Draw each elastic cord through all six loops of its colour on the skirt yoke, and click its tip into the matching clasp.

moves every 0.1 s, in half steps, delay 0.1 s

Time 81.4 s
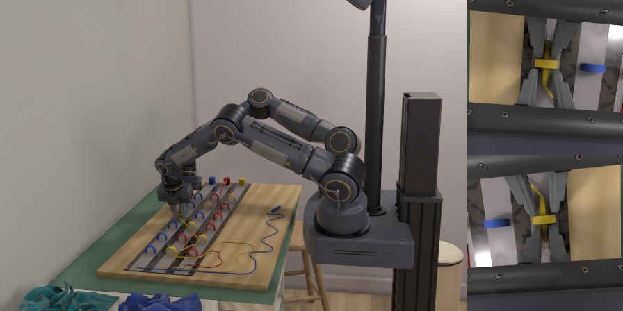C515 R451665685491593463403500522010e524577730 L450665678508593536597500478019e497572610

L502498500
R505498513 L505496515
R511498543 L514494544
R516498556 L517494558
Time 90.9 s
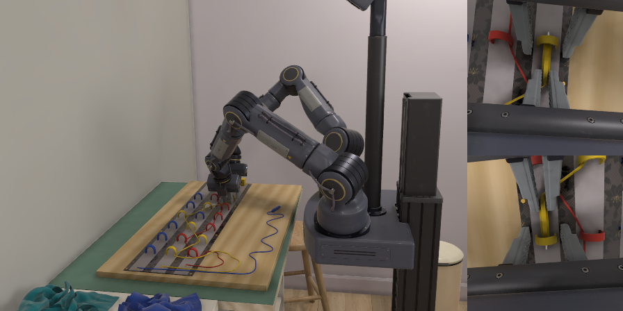C515 R493664721494596474403500522041e557559749 L492665713512585551597500477010e506565623

R507502525514500497500 L505498525
L502496510
R502498500
hold
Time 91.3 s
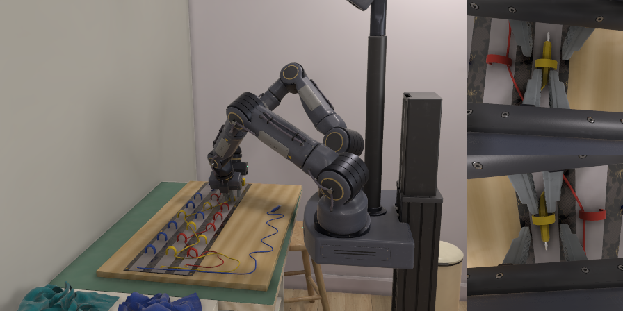C515 R494665726495598481403500523041e556556746 L493665718512585551597500477010e508567629

R502500498500500500460
hold
R502502498
hold
hold
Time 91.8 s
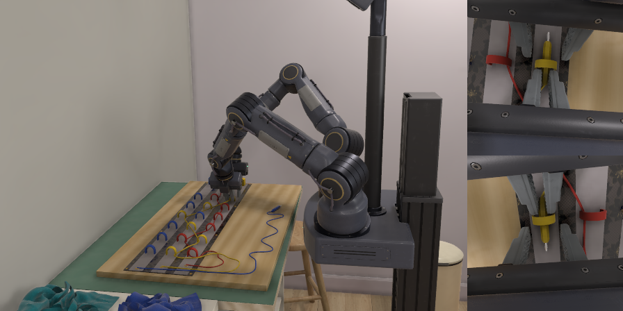C515 R494665726495598481403500523036e556556746 L493665718512585551597500477010e508567629

hold
hold
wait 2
L502498498500500500512
hold
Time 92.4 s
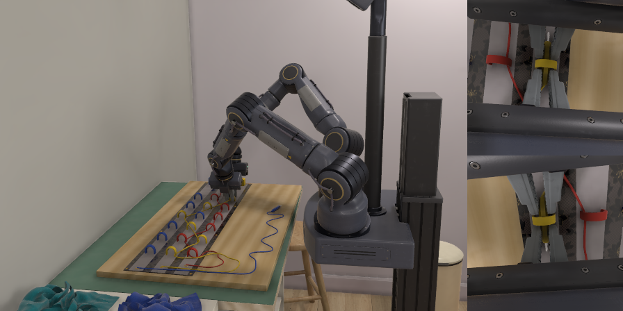C515 R494665726496598481403500523010e556556747 L493665718512585551597500477010e508567629

hold
hold
R503498503 L501492494
R507498521 L499472486
